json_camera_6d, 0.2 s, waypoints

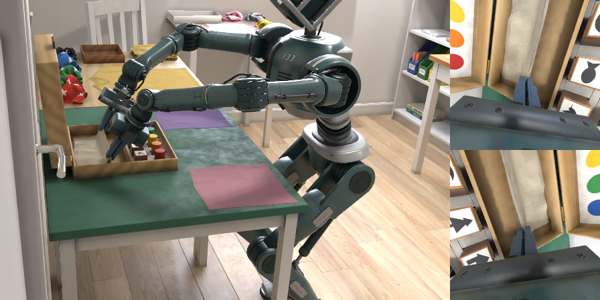R -393 -71 1868, -48 87 5, -79 -41 -45, 3. L -331 13 1686, -59 73 35, 78 42 46, 3. Base. Camera 1525, 6 -91 -41
{"right": {"position": [-0.393, -0.071, 1.868], "rotation": [0.377, 0.255, -0.890, -0.790, -0.414, -0.453], "gripper": 0.003}, "left": {"position": [-0.331, 0.013, 1.686], "rotation": [-0.188, -0.546, 0.816, 0.785, 0.416, 0.459], "gripper": 0.003}, "base": [0.000, 0.000, 0.000]}

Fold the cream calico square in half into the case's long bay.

{"right": {"position": [-0.388, -0.066, 1.872], "rotation": [0.376, 0.254, -0.891, -0.796, -0.403, -0.451], "gripper": 0.001}, "left": {"position": [-0.326, 0.019, 1.689], "rotation": [-0.191, -0.548, 0.815, 0.792, 0.404, 0.458], "gripper": 0.002}, "base": [0.000, 0.000, 0.000]}
